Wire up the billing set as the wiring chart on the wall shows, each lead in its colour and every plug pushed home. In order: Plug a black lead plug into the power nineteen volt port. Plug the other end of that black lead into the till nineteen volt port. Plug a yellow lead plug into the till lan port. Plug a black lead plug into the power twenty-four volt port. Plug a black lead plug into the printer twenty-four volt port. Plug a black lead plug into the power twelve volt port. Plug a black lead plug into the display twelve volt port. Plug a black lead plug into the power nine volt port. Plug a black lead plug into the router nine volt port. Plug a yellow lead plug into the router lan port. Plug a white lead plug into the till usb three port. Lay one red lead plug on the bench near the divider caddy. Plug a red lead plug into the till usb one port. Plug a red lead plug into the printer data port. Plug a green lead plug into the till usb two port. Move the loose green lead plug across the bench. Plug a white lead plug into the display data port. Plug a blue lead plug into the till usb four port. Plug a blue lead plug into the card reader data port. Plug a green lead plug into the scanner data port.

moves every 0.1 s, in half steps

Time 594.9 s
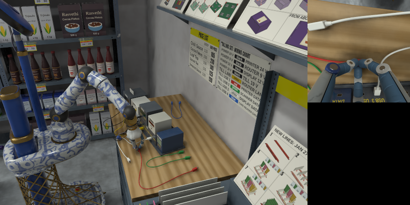C527 R473727541509599504514494599004t500491647i506504646m487506648e405621572

R509502504485502537500
R511502505485500537500
R512502503485500537500i502500501m503503499
R511502505485500531500i504500501m503505498
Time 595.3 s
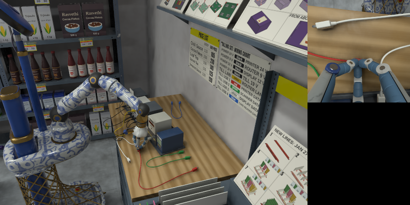C527 R475727542483598494515509599003t500491647i507504647m489506647e417632578

R509502504491500520500m503507498
R507502503495500511500i501500500m500503499
R507500503i499500500m498499501
R509500504m498497501
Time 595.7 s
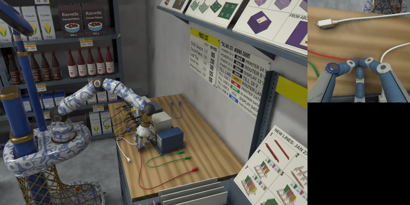C527 R476727543476597490514513598005t500492647i508505647m489509646e421638579

R507504503
R504506502503500493500
R502506501509500482500
R498504499505498471500i498500499
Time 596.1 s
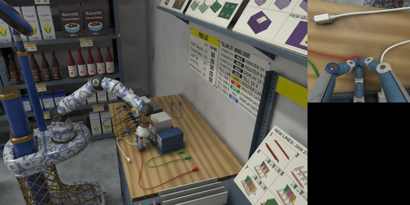C527 R477728543485599494515509599005t500492647i509503647m489507646e420636579

R497504501493498468500i497501499
R496504503488498474500i495501499
R499502502493498486500i495502500
Ri496504501
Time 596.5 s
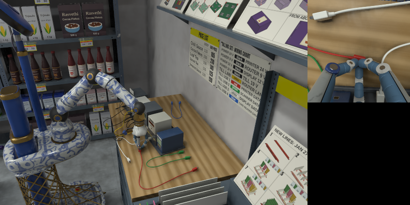C527 R477728543500599489514511598003t500492647i506504646m489507646e412628582

Ri497504501
Ri499504501
R503508499501500498500t500495495i514507487m492503487
R504518495504500495500t500489486i520508480
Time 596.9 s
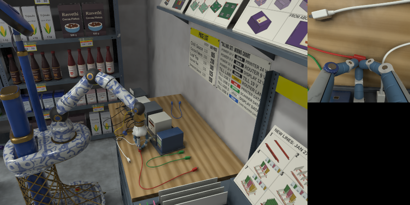C527 R478729543501599489514510598008t500490643i509507640m487508639e412628581

R505520494507502495500t500488488i520508482
R505516494506502496500t500487492i508504496
R504510495506500501500t500494499i500501504
R504504495508500502500t500498500i497499505
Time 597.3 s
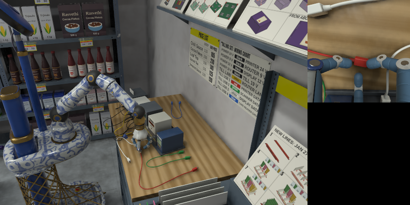C527 R479732542502600494515505599030t500477634i521512631m481510633e414629578

R505500498510500503500t500501499
R504502497509500504500i498499502
R504502497507502503500t500501499
R499502497504510502500
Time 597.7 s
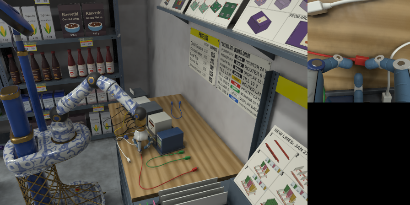C527 R479732542500600500516500599028t500478633i519511632m481510633e415631575

R499502497502518501500i499499501
R499502497502520501500
R499502497504520502500i501500501
R497504496505520503500i501500502
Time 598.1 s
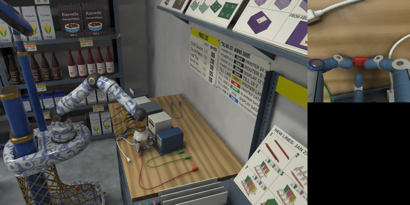C527 R479732542499600503531498595026t500478633i518510632m481510633e416631574

R497504496507520503500
R497504496507520503500i502501502
R497504496507518503500
R496504498509518504500e509512495
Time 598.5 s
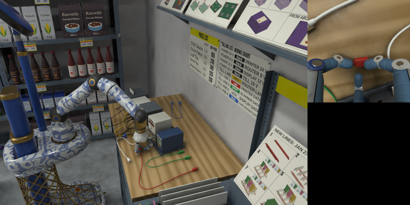C527 R478732541497600509545494589026t500479632i517510632m481510633e417633572

R496504498509518504500i503501502
R496506498510516507500
R496506498510516507500i503501502
R496506498512518508500t500498502i503501502
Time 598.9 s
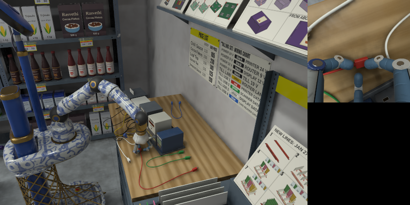C527 R478732541494598517556490582026t500480631i518510633m481510633e419635570

R496508500514518509500i503501502
R496508498514516509500
R496506498510512507500
R497504501505506503500i503502503
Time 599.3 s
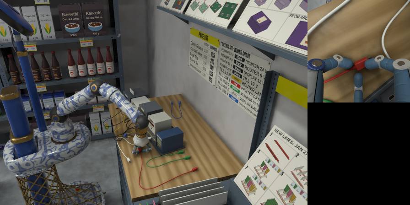C527 R477733541491596526565486574027t500478633i518511632m481510633e421639566

Ri503501503
hold
Rt500500499
R498504499504502502500
R498502499511508505500i504501503
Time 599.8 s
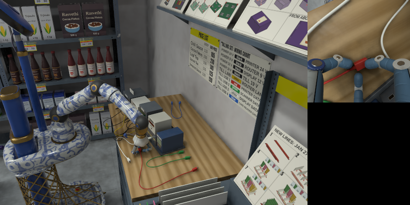C527 R477733541491596527566485574028t500478632i519511632m481510633e421639565

R497502496513514504500
R495502496508522502500
R495500497504522502500i501500501
R498500499500512500500
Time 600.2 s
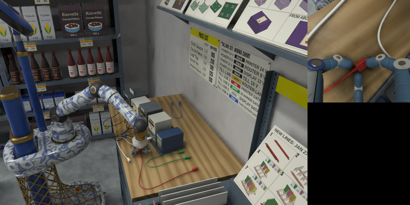C527 R476733541493593535576482563030t500478632i522512635m481510633e421640562

Ri499500499
Ri498500499
hold
R500500500504500502500t500504501i494497499m505498500
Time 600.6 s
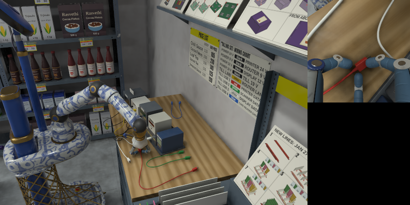C527 R476733541494593535577482561029t500478632i520512634m481510633e421639562

R499500497512500503500i494497499
R500500496519500502500t500504500i494497499m505498499
R500502496521500503500t500504499i495497499m505497499
R502502496524500505500t500504500i495497500m505497500
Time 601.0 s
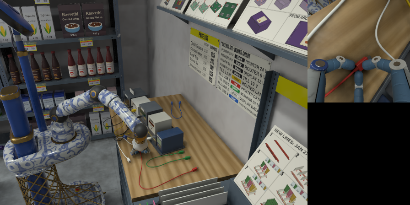C527 R476733540491588547578476559015t500484632i513508633m487507632e422644556

R501502494529500505500i496497500
R501502494529500505500t500504500i496497500m504497500
R500504496525500503500t500504501i495497500m505497500
R501504498519500502500t500504501i495498500m505497500
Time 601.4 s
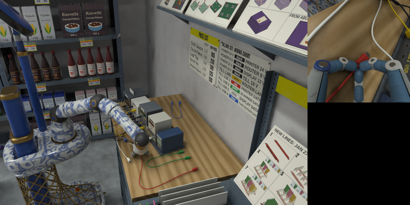C527 R476732539488577563579469553005t500488633i509505633m492505634e424652547

Rt500499500i495498499m500500499
Rt500501498i498499498m503497496
Rt500505497i495497496m507495495
Rt500507497i493496495m510494494
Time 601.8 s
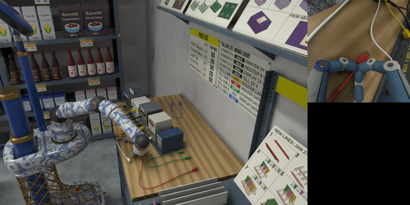C527 R476732539488576564579468553002t500489632i506503631m493505633e424654545

hold
Rm509494493
Rt500509494i491495493m512492490
Rt500510493i489494491m514491488
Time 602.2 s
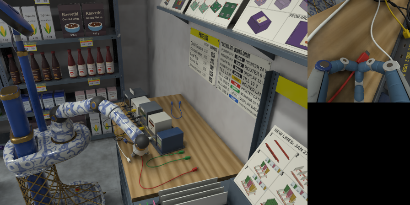C527 R476732539488576564579468553001t500489633i505503632m493505634e424654545

hold
hold
hold
hold
R501492503503500499500
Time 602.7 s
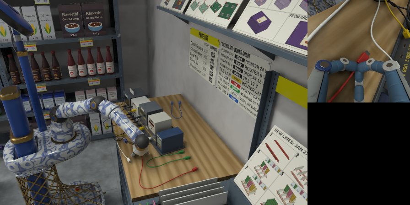C527 R476732539488576564579468553001t500489633i505502631m493505634e424654545

R501478503
R498462504504504500500t500509494i491496493m513492490
R497454507504508500500t500508495i492497494m511493491
R495458515504516500500
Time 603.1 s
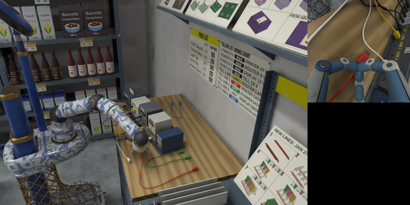C527 R476725540490574567580466549001t500490633i505502631m493505634e422650545

R493466523502524501500
R491472529502530501500e476440533
R489476532502532501500
R488476534500534500500
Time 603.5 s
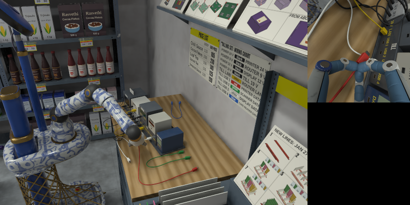C527 R475719547505573568589466530000t500490633i505502631m493505634e416637552

R488478534500536500500t500508494
R488480534500536500500t500509493i490495492m513491489
R488480534499534502500t500508494i491496493m512492490
R488484534499534502500t500509493m513492489
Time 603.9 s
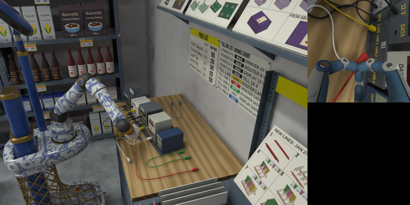C527 R473714554523573564594466505000t500490633i505502631m493505634e407624559

R490492535500536500500t500508495i491496494m512492491
R490498535500536500500
R487502536500534500500i492496494m511493491
R487508536500534500500t500509494i490496493m512492490
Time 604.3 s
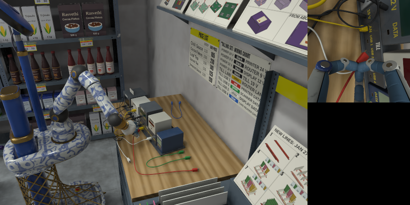C527 R471714562540573556592466480000t500490634i505502632m493505634e397616566

R489512537500536500500i491496493
R490512535500536500500t500510493i490495492m513491489
R490512535500536500500i489494491m514491488
R492514536500534500500t500511492i488494490m515490487
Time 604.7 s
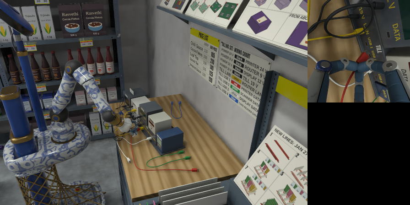C527 R469717569554573543582466455000t500490634i505502632m493505634e388610571

R494518537500532500500
R500524533502528501500
R509530528500522500500
R515532520t500510492i489495491m514491488
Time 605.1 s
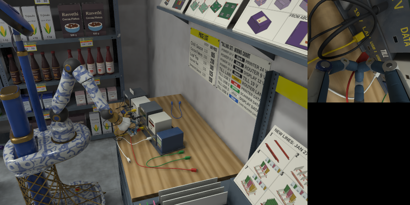C527 R468721576561573532572466440000t500490634i505502632m493505634e387610575

R516528512500504500500t500511492i488494490m515490487
R511516505t500508494i491496494m511492491
hold
hold
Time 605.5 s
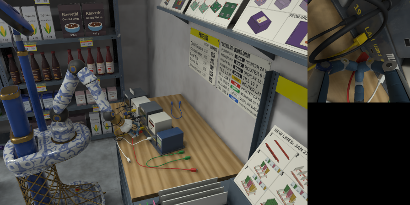C527 R471726578562573530570466437000t500490634i505502632m493505634e391612576

hold
R504500500504508506500
R509500500506518510500t500508495i492497495m510493492
R511500501508522511500t500507495i493497495
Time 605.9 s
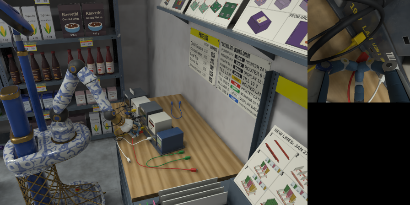C527 R472726578561575527567470432000t500490634i505502632m493505634e391612576

R510500503508520511500
R510500503505512507500
R507500503
hold
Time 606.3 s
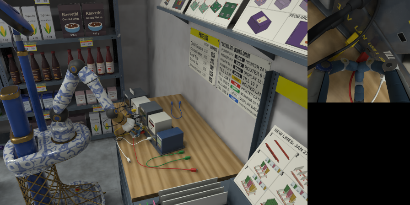C527 R474726578559577525562476425000t500490634i505502632m493505634e392612577

R502500501
hold
Ri493497496m509494493
hold
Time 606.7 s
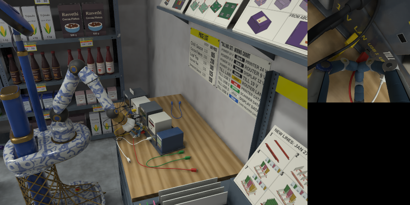C527 R474727578559576525562476425000t500490634i505502632m493505634e392612577

R502498501
R505498503
R506500505
R506500505
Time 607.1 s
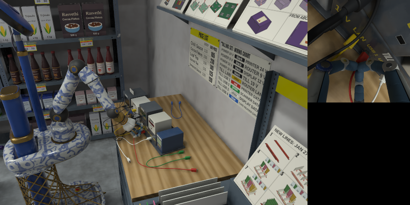C527 R475726579559577525562476425000t500490634i505502632m493505634e392612577

R509500504
R511500505i492497494m511493491
Rt500508494i492496494m512492491
Ri491496493m512492490
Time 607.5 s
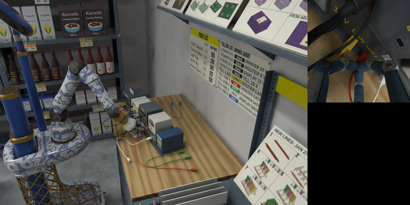C527 R476726579559577525562476425000t500490634i505502632m493505634e393612577

Rt500509494
hold
Rt500510493m513492489
R507500503i490495492m514492489
R511500505
R513500506
